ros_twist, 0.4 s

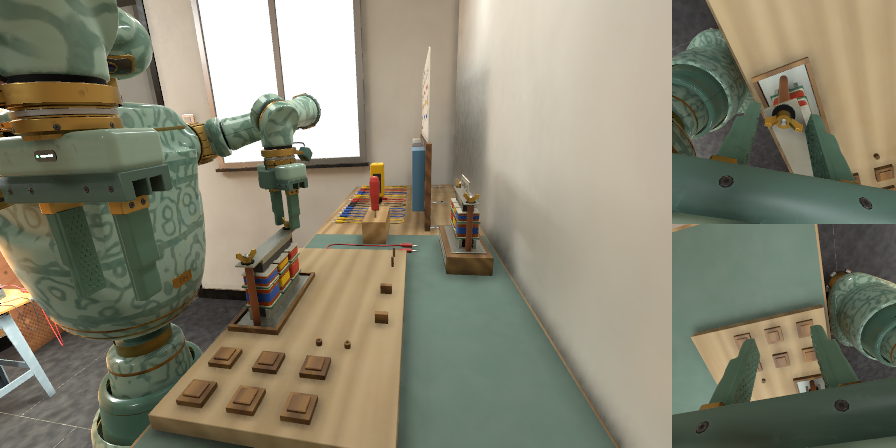R 421 -365 236, 0 0 -100, -100 0 0, 49. L 401 53 163, 0 0 -100, 84 -55 1, 44. Base. Camera 665 -562 348, -24 93 -29, 97 23 -7

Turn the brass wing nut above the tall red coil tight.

right_twist: {linear: {x: 0.000, y: 0.000, z: 0.000}, angular: {x: 0.00, y: 0.00, z: 0.00}}
right_gripper: {position: 0.049}
left_twist: {linear: {x: -0.001, y: -0.002, z: 0.001}, angular: {x: -0.01, y: 0.01, z: 2.12}}
left_gripper: {position: 0.018}
cmd_vel: {linear: {x: 0.000, y: 0.000}, angular: {z: 0.000}}
